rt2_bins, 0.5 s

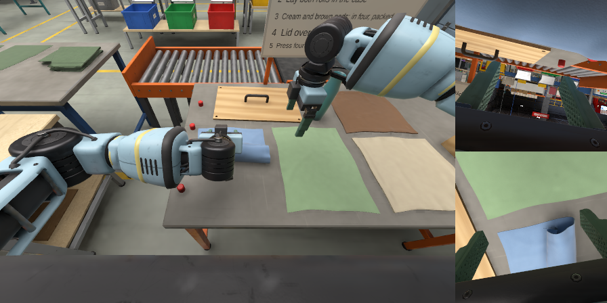R 577 -205 141, -1 0 -100, -100 1 1, 110. L 562 16 92, 85 -2 -53, 3 100 0, 71. Base. Head 0 53. Camera 197 0 478, 60 0 -80, 0 -100 0

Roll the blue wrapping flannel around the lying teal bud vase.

0 128 128 128 128 128 128 0 88 129 133 129 150 128 91 128 128 128 128 128
